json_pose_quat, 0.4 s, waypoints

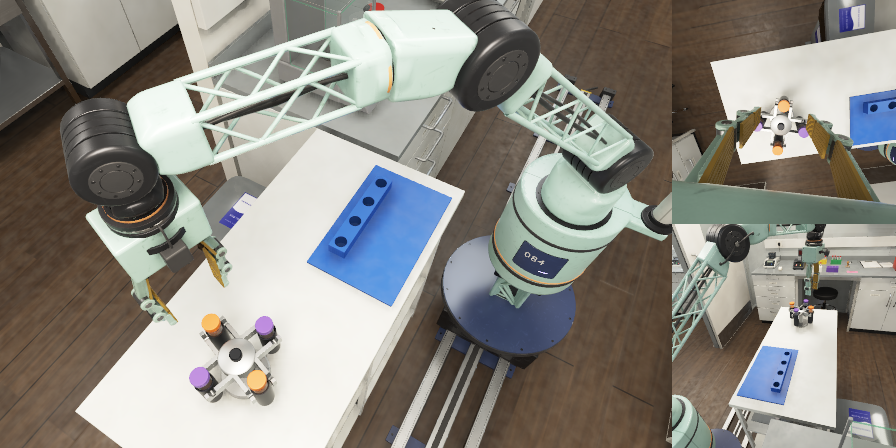R 824 -545 282, 0 0 -100, -96 30 0, 90. Base. Camera 992 -169 982, -48 -28 -83, -51 86 0
{"arm": {"position": [0.824, -0.545, 0.282], "rotation": [0.001, -0.593, 0.805, 0.002], "gripper": 0.090}, "base": [0.000, 0.000, 0.000]}

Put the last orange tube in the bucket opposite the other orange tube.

{"done": true}
